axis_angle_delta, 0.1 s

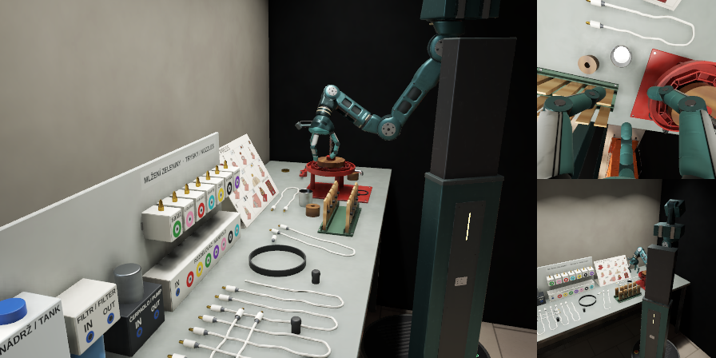R 238 398 213, 3 -1 -100, 70 -72 3, 70, tips 0 -43 153, 38 22 153, -37 22 152. Base. Camera -1422 967 637, 94 -20 -29, -21 -98 -1

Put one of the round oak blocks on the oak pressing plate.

position: -4.1 2.7 -4.9; rotation: 0.00 0.04 1.00 14.7; gripper: 7.0; thumb: 0.0 0.0 0.0; index: 0.0 0.0 0.0; middle: 0.0 -0.1 0.0
base: 0.0 0.0 0.0
